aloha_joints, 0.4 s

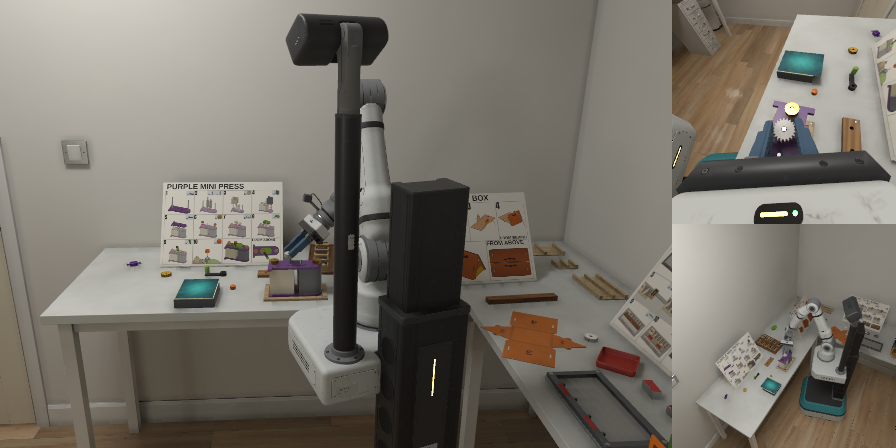R joints 8 19 135 64 58 30, 420 120 139, 0 77 -64, 100 0 1, 30. Torso joints 443. Base. Camera -1053 566 711, 88 -36 -30, -37 -93 1
[0.143, 0.334, 2.355, 1.112, 1.012, 0.521, 0.27, 0.443, 0.000, 0.000, 0.000]

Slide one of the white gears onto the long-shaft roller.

[0.143, 0.361, 2.357, 1.128, 0.999, 0.491, 0.00, 0.443, 0.000, 0.000, 0.000]
